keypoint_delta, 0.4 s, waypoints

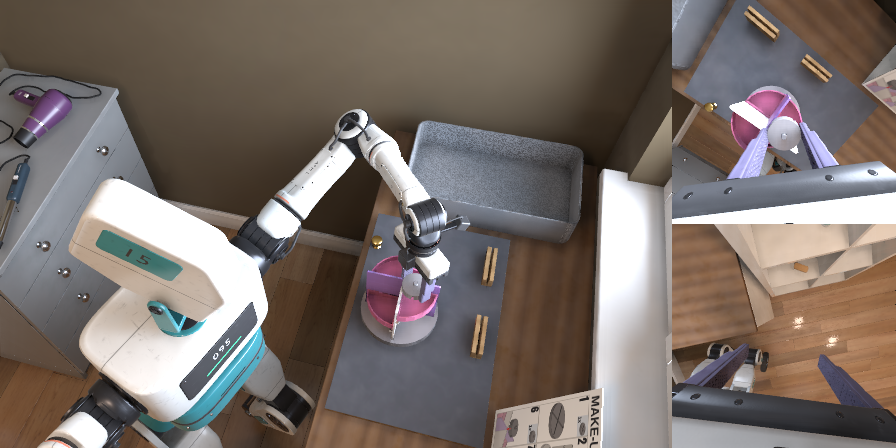R -216 1181 29, 0 100 0, -58 0 -81, 128. L 148 1207 649, 1 100 -1, 50 -1 -86, 57. Base. Camera 1418, -2 83 56, 100 2 0

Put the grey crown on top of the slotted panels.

R500500500500500500500499500 L481507532492501509503500493 B500500500
